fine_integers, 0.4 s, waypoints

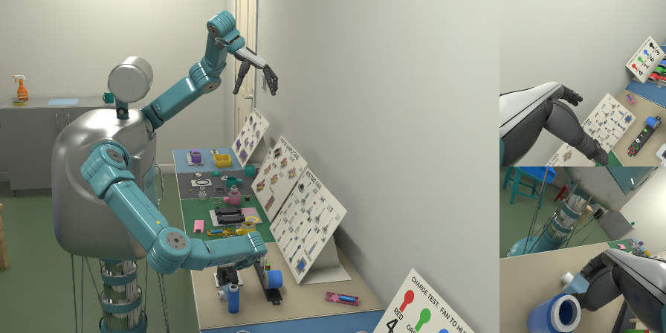R 392 -169 32, 0 -1 -100, -61 79 -1, 28, tips 15 24 124, 20 68 125, 4 68 125. L 465 7 636, 0 0 -100, -100 0 0, 96, tips 15 12 123, 21 -106 124, 4 -106 125. Base. Camera 440 -1494 920, 1 94 -34, 100 0 2
39196,-16883,3207,10153,-29719,123,2830,1537,2437,12425,2042,6773,12538,385,6761,12520,46493,695,63618,22210,-22202,4,9600,1519,1198,12310,2118,-10567,12423,409,-10621,12529,0,0,0

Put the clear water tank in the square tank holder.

38488,-16620,3144,5785,-30869,116,1351,1724,4596,11781,1999,5260,12114,419,5966,12296,46483,680,63623,22216,-22206,2,9600,1519,1198,12310,2118,-10567,12423,409,-10621,12529,-3,2,0
